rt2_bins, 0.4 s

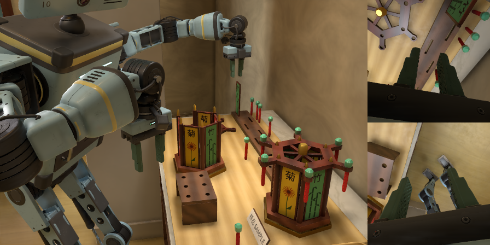R 410 -218 266, 0 0 -100, -48 -88 0, 52. L 445 605 252, -1 -1 -100, 77 64 -1, 26. Base. Camera 744 -874 683, -32 86 -40, 94 34 -3

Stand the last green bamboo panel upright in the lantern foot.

0 128 128 128 128 128 128 135 126 182 105 128 128 92 195 128 128 128
